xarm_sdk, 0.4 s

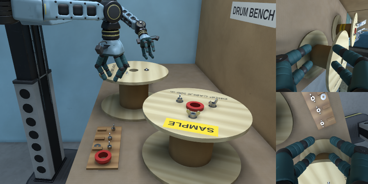R 407 -338 1036, 0 1 -100, -96 27 0, 27, tips 19 -21 130, 19 22 130, -19 21 130, -19 -21 130. L 521 151 1005, 32 -78 -54, 10 -54 84, 38, tips 19 27 131, 19 -27 131, -19 -27 131, -19 27 131. Base. Camera 571 -1084 1299, -9 91 -40, 100 10 0
right.set_servo_cartesian([406.7, -337.5, 1035.6, 179.8, 0.4, -105.7])
right.set_gripper_position(202)
right.move_thumb(18.6, -20.7, 130.5)
right.move_index(18.6, 22.0, 130.1)
right.move_middle(-18.6, 21.2, 130.0)
right.move_ring(-18.6, -21.4, 130.2)
left.set_servo_cartesian([520.5, 150.6, 1004.8, 122.9, -5.4, 18.7])
left.set_gripper_position(286)
left.move_thumb(18.7, 26.8, 130.7)
left.move_index(18.6, -27.1, 130.9)
left.move_middle(-18.6, -26.8, 131.2)
left.move_ring(-18.6, 27.0, 130.8)
base.move(0.0, 0.0, 0.0)

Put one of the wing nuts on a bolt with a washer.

right.set_servo_cartesian([406.1, -455.9, 1039.8, 179.8, -0.3, -94.4])
right.set_gripper_position(251)
right.move_thumb(18.6, -24.0, 131.4)
right.move_index(18.6, 24.9, 131.4)
right.move_middle(-18.6, 24.4, 131.3)
right.move_ring(-18.6, -24.5, 131.4)
left.set_servo_cartesian([520.6, 150.6, 1004.7, 123.0, -5.4, 18.7])
left.set_gripper_position(292)
left.move_thumb(18.7, 27.5, 130.7)
left.move_index(18.6, -28.2, 130.7)
left.move_middle(-18.6, -27.6, 130.4)
left.move_ring(-18.6, 26.9, 130.9)
